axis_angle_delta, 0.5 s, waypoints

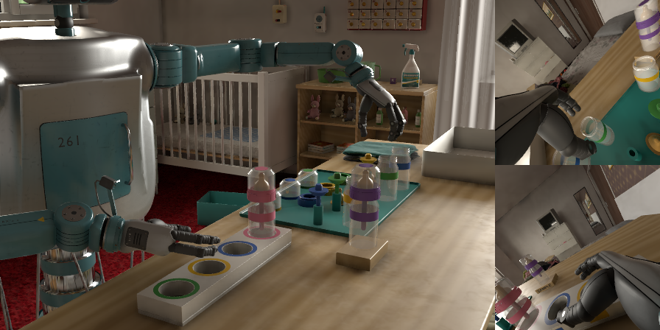R 444 50 885, 6 96 -26, 100 -6 0, 72, tips 15 3 124, 22 90 126, 5 90 125. L 398 670 978, 0 0 -100, -99 -14 0, 63, tips 15 -8 124, 22 -85 125, 4 -85 125. Base. Camera 1260 -578 1291, -71 66 -25, 68 73 -1

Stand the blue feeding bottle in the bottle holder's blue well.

right position: 0.0 0.0 0.0; gripper: 7.3; thumb: 0.0 -0.1 0.0; index: 0.0 0.0 0.0; middle: 0.0 0.0 0.0
left position: -0.6 11.6 -3.0; rotation: 0.01 -0.02 1.00 15.7; gripper: 6.3; thumb: 0.0 0.0 0.0; index: 0.0 0.0 0.0; middle: 0.0 0.0 0.0
base: 0.0 0.0 0.0
